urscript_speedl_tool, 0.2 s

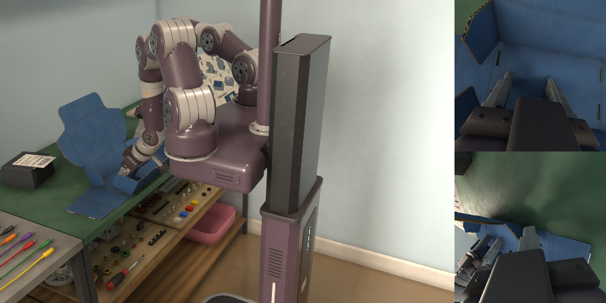R -341 675 1480, -36 80 -49, 20 57 80, 0. L -343 710 1250, -54 81 24, 41 0 91, 65. Base. Camera 731, 0 44 90, 100 0 0

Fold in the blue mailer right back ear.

speedl(in_tool([-0.062, -0.122, 0.031, -0.17, 0.15, 0.07]), a=5) # right
rq_move(255) # right
speedl(in_tool([0.000, 0.000, 0.000, 0.00, 0.00, 0.00]), a=5) # left
rq_move(79) # left
set_base([0.000, 0.000, 0.00])
